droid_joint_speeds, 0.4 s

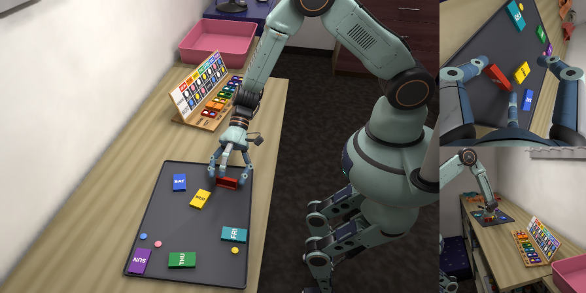R joints -5 38 115 86 51 -96, 436 242 60, 8 79 -60, 89 22 40, 92, tips 0 -54 147, 47 27 147, -47 27 147. Torso joints 272. Base. Camera 305 907 741, 17 -75 -64, -98 -22 0

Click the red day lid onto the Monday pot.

[0.21, 0.37, -0.10, 0.19, 0.74, -0.42, 0.35, 0.000, 0.000, 0.000, 0.000, 0.000, 0.000, 0.000, 0.000, 0.000, 0.000, 0.000, 0.000, 0.000]
